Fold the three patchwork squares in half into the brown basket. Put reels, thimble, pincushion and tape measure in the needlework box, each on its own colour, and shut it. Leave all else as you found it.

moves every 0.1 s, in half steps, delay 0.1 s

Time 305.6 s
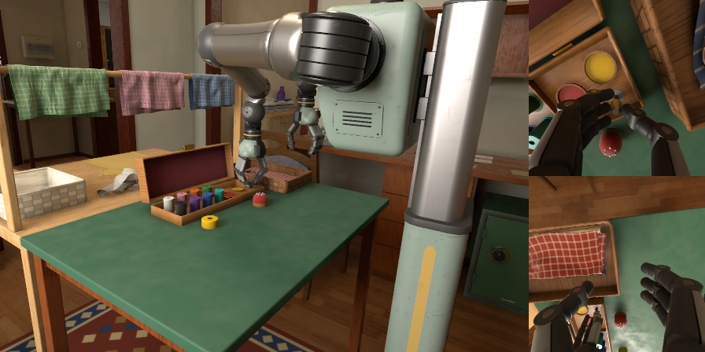C516 R535558561500600500580500441069t500456645i523543646m500543647r477543646e600469587 L490585535500600500593500538014t500515644i523487646m500483647r477486646e471483470

L501508497
L501510497
L501510497
L501510497
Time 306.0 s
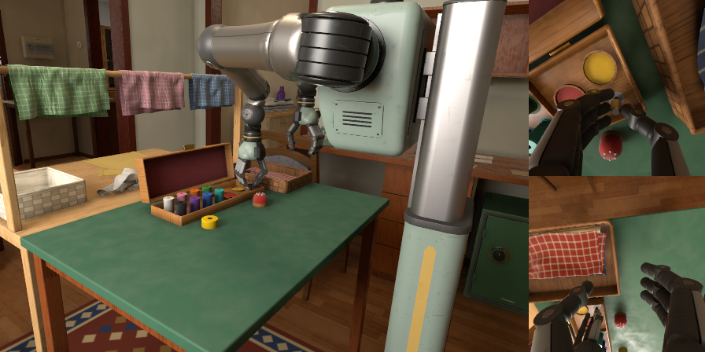C516 R535558561500600500580500441069t500456645i523543646m500543647r477543646e600469587 L490587535500600500593500538014t500515644i523487646m500483647r477486646e471484470

L501510497
L501510497500500500500
L501508497
L501506497
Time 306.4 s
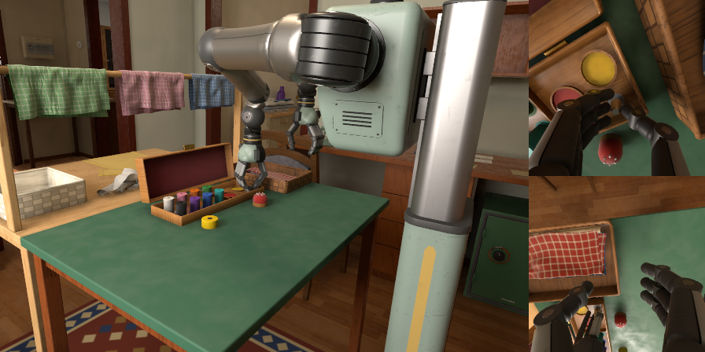C516 R535558561500600500580500441069t500456645i523543646m500543647r477543646e600469587 L490589535500600500593500538014t500515644i523487646m500483647r477486646e471485470

hold
hold
L501500497
hold
Lt500498500m500503499
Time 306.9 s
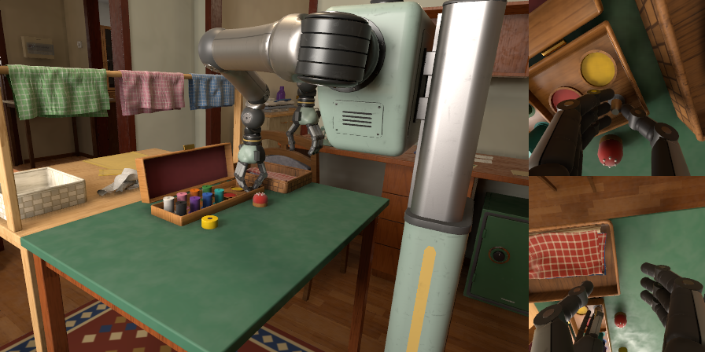C516 R535558561500600500580500441069t500456645i523543646m500543647r477543646e600469587 L490589535500600500593500538014t500515644i523487646m500483647r477486646e471485470

Lt500499500m500501500
Lt500501500i500499500m500499500r500499500
hold
Lt500501500i500498500m500499500r500498500
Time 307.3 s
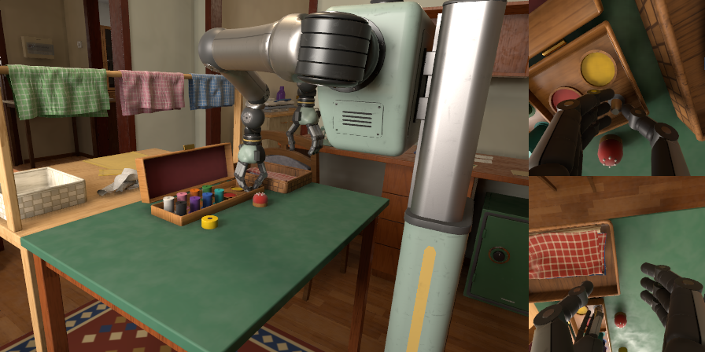C516 R535558561500600500580500441069t500456645i523543646m500543647r477543646e600469587 L490589535500600500593500538016t500516645i523487646m500482647r477486646e471485470

Lt500502500i500498500m500499500r500498500
Li500498500m500499500
Li500498500
Lt500502500i500498501r500499501
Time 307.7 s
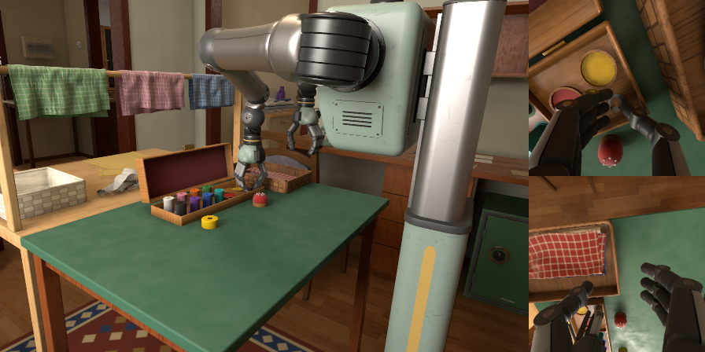C516 R535558561500600500580500441069t500456645i523543646m500543647r477543646e600469587 L490589535500600500593500538019t500518645i523485646m500481647r477484646e471485470

Li500498501r500499501
Lm500501499r500499500
Lt500501500i500498500r500499500
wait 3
L501498497
L501494497t500501500m500499500r500499500
L501486497
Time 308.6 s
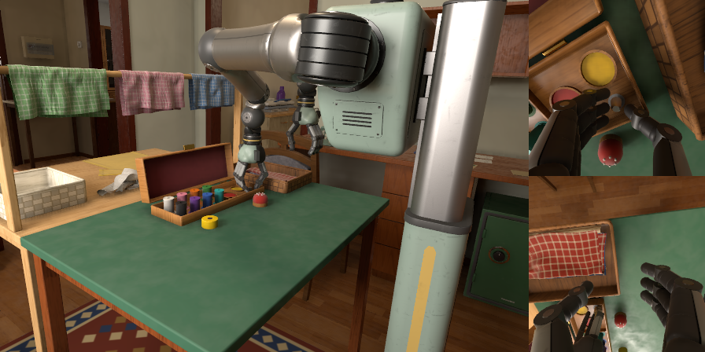C516 R535558561500600500580500441069t500456645i523543646m500543647r477543646e600469587 L490589535500600500593500538020t500520645i523481646m500482646r477482646e471485470

L501480497t500501500i500499500m500499500r500499500
L501474497r500499500
L500470496t500502500i500498500m500498500r500498500
L499462491t500503500i500498500m500497500r500497500
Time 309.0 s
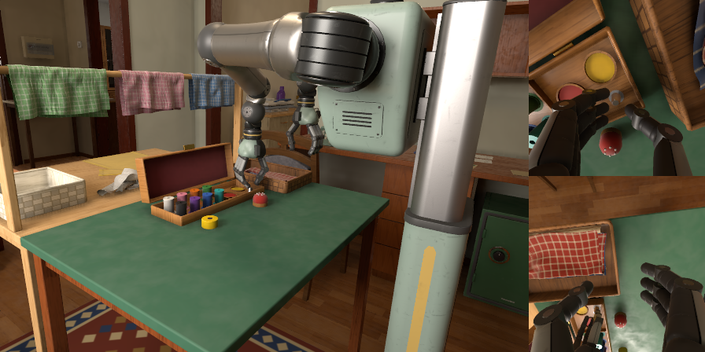C516 R535558561500600500580500441069t500456645i523543646m500543647r477543646e600469587 L490584535500600500593500538022t500521645i523481646m500481646r477481646e471483470

L497458488t500502500m500498500r500498500
L499462487t500503500i500497500m500497500r500497500
L498470489r500498500
L500486493
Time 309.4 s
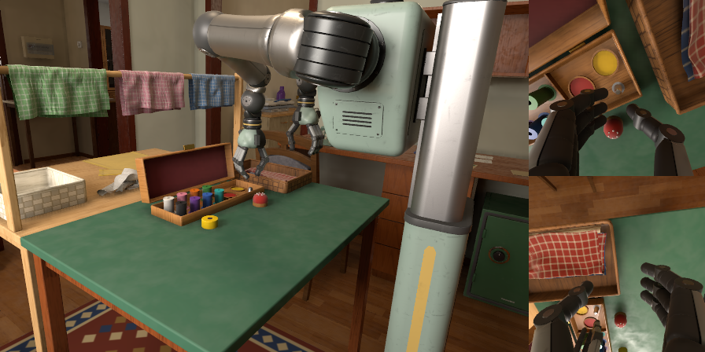C516 R535558561500600500580500441069t500456645i523543646m500543647r477543646e600469587 L489575533500600500593500538028t500524645i523478646m500478646r477478647e469477467

L501496497
hold
hold
R501500495 L496494486500492500500
R499500491500502500500 L491484473500484500500t500502500i500498500m500498500r500498500
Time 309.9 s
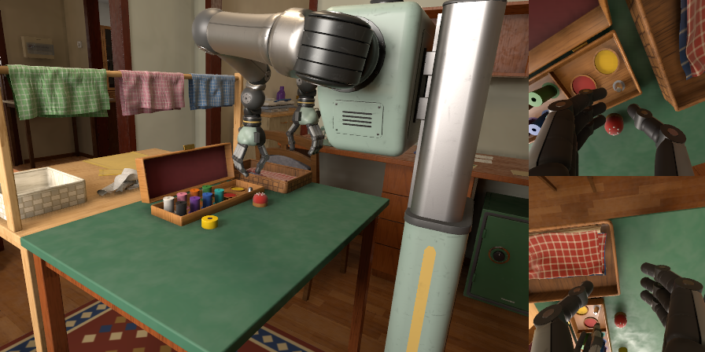C516 R535558561500600500580500441069t500456645i523543646m500543647r477543646e600469587 L489574533500600500593500538030t500525645i523477646m500477646r477477647e468476467

R496502489 L484476456500476500500e475468468
R494502485500504500500 L480472445500468500500e470462460
R493502483500506500500 L477472440500464500500i500499500m500499500r500499500e469462454
R492504482500506500500 L477478440500464500500t500502500i500498500m500499500r500498500e470466453
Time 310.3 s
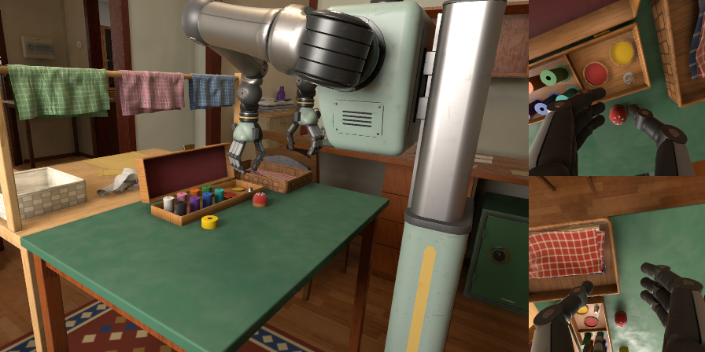C516 R534558559500600500579500439069t500456645i523543646m500543647r477543646e598468587 L486569525500600500585500553033t500526645i523475647m500475646r477475647e462471460

R488504479500506500500 L478482441500464500500m500498500e472470452
R484504477501508502500 L478484441499464498500e469484451
R483506471500510500500 L477488440499464498500t500501500i500499500r500499500
R481508467500512500500 L477490440500464500500t500502500i500499500m500499500r500499500
